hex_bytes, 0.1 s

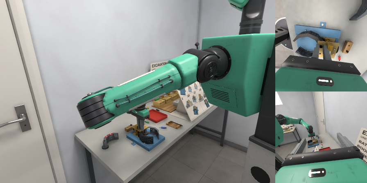R 370 111 1191, -87 7 -48, -48 -5 87, 110. L -3 465 777, 1 100 1, -65 0 76, 14. Base. Camera 546, -1 30 95, 100 5 0

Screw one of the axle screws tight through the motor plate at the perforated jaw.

8008008008008008000007FC80180B8037FF7F7FFF800800800
